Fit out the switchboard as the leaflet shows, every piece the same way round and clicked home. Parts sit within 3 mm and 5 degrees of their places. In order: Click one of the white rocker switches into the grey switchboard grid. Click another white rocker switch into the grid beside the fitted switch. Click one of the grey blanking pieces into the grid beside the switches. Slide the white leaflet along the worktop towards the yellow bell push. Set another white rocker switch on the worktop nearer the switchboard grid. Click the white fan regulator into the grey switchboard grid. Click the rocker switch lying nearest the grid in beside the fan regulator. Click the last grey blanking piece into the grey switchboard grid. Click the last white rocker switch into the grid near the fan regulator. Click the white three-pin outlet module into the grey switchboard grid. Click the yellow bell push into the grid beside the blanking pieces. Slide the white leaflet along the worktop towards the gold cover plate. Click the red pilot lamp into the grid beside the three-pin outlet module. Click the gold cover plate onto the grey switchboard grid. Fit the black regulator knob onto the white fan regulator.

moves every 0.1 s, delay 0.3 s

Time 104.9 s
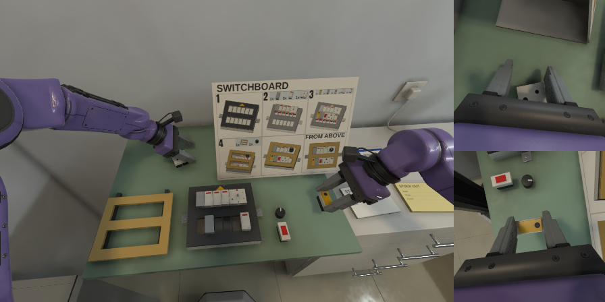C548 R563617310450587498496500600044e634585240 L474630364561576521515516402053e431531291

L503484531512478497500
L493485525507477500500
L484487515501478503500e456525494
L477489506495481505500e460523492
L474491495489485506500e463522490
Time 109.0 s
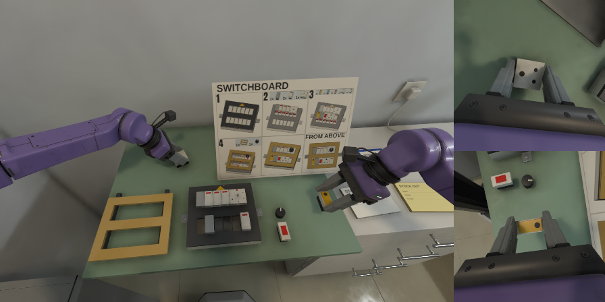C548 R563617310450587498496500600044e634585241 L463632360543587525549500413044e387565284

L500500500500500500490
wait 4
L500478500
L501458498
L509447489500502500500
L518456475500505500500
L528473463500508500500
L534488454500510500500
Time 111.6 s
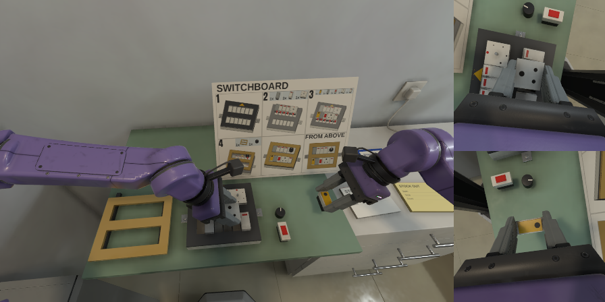C548 R563617310450587498496500600044e634585241 L506618301550587504508500400043e397553289

L500506500
L500511500
L500515500
L500514500
L500513500
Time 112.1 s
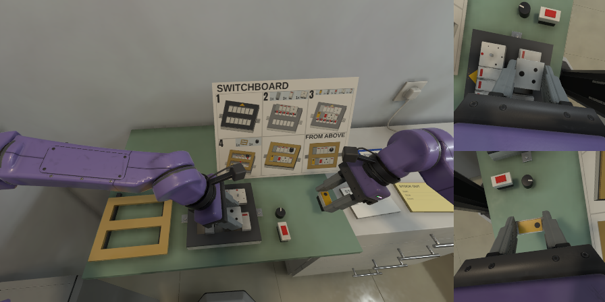C548 R563617310450587498496500600044e634585241 L507619301550586504508500400043e397553290

L500512500
L500512500
L500512500
L500514500
L500512500
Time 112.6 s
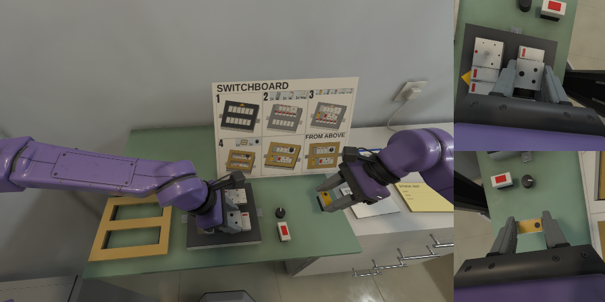C548 R563617310450587498496500600044e634585240 L507625301550586504508500400043e398555291

L500511500
hold
L500504500
L500501500
hold
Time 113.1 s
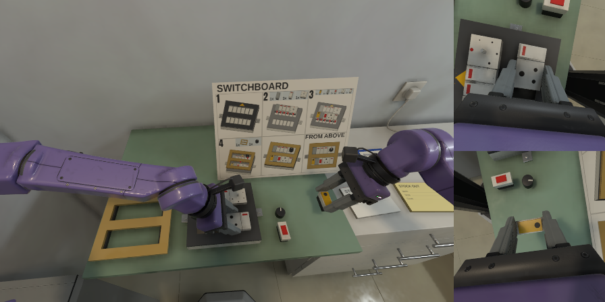C548 R563617310450587498496499600044e634585241 L507628301551586504508500400044e399557292

hold
hold
L500500500
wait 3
L500500500500500500512
hold
hold
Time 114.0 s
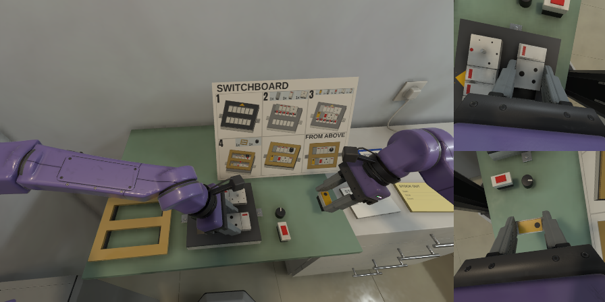C548 R563617310450587498496500600044e634585241 L507628301550586504508500400043e399557292

hold
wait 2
L500483500
L498469503499500500500
L491468516495500498500
L482480531490500495495
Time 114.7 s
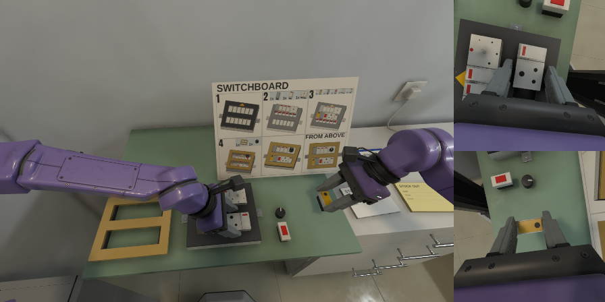C548 R563617310450587498496500600044e634585241 L507628301550586504508500400055e399557292

L476490543487499492500
L473494548486499491492
L473496548486498491500
L474496547486498492494
L474496547486498492500
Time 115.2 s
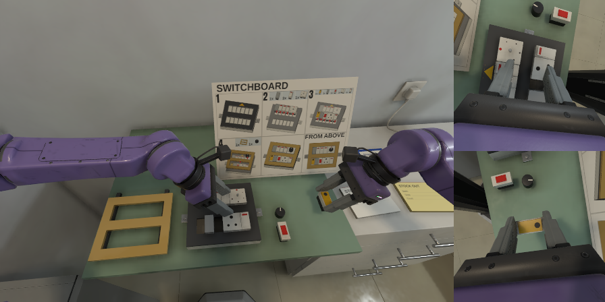C548 R563617310450587498496499600044e634585241 L502618310554584496508491401050e393558288

L475497548486499492500
L478498549486499492500
L483499550486499491500
L494500548487498492500
L504503544489498493500
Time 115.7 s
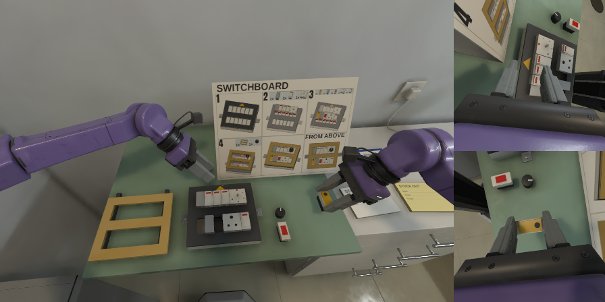C548 R563617310450587498496499600044e634585241 L490616331564574481508468405040e391567288

L508503529493499496500
L506503514497499498500
hold
L500500500
hold
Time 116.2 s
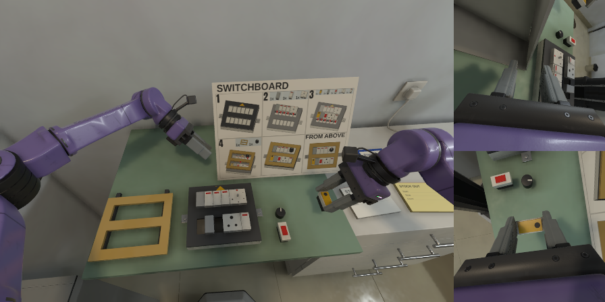C548 R563617310450587498496500600044e634585240 L488617350572561468504450414040e403572297

L501500501500500500500
L509500502
L519500502
L526500502500499500500
L527500502
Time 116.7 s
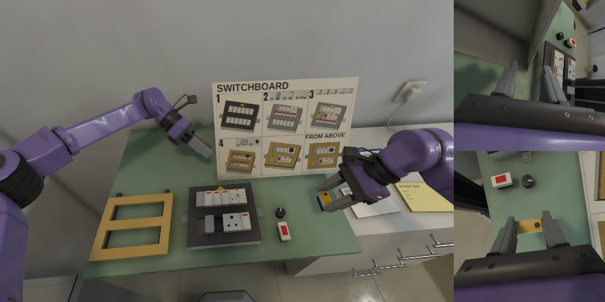C548 R563617310450587498496500600044e634585240 L489617351573561469505450414040e404573298

L519500502
hold
L502500501
L500500500500499500460
hold
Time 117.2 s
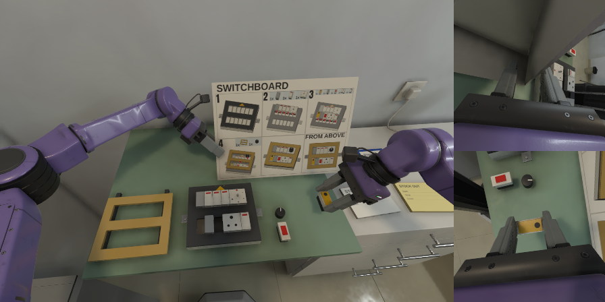C548 R563617310450587498496500600044e634585240 L498617352573561469506450414040e410574300

hold
hold
hold
hold
L492500500
L483500499
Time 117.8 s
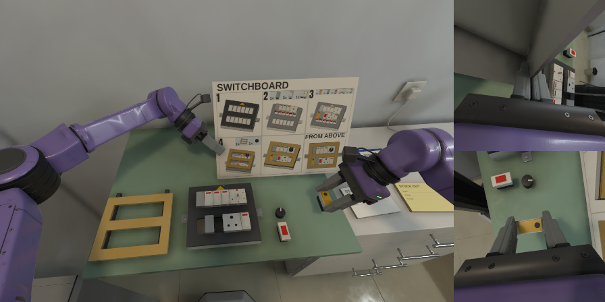C548 R563617310450587498496500600044e634585241 L499617352573561470506450414007e410574301

L470500497
L461500496
L455500495
L454500495
L455500495
L455500495
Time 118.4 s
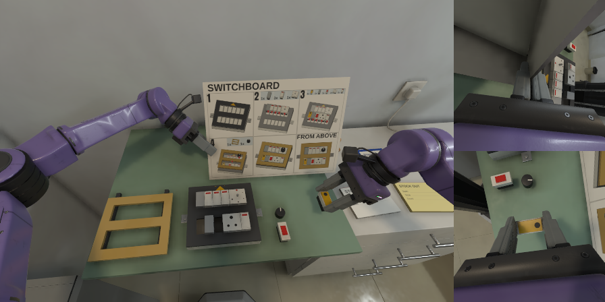C548 R563617310450587498496500600044e634585240 L490617351573561470506450414007e405573298

L455500496
L454500496
L454500496
L454500495
L455500495501500500500
